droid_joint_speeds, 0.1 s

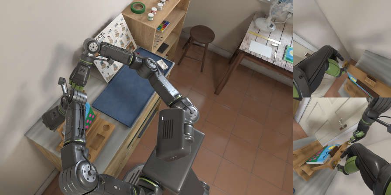R joints 103 22 -69 56 124 -89 -69, 547 -52 372, 20 21 -96, -34 93 14, 14, tips 15 27 124, 15 67 126, 6 43 74, -10 40 66, -21 39 60. L joints 143 17 -124 87 102 -89 118, 533 138 374, 19 -10 -98, -50 -87 -1, 13, tips 15 -27 124, 16 -67 125, 6 -44 74, -10 -40 66, -21 -39 59. Torso joints 421. Base. Camera 49 358 1276, 19 -51 -84, -87 -49 10

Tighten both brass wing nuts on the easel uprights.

[-0.16, 0.12, 0.00, 0.27, -0.08, 0.19, 0.09, 0.93, 0.000, 0.000, 0.000, 0.000, -0.020, 0.001, 0.000, 0.000, 0.000, 0.000, 0.000, 0.000, 0.000, 0.000, 0.000, -0.09, -0.04, -0.06, 0.14, -0.02, -0.02, 0.38, 0.91, 0.000, 0.000, 0.000, 0.000, 0.000, 0.000, 0.000, 0.000, 0.000, 0.000, 0.000, 0.000, 0.000, 0.000, 0.000, 0.000, 0.000, 0.000, 0.00]
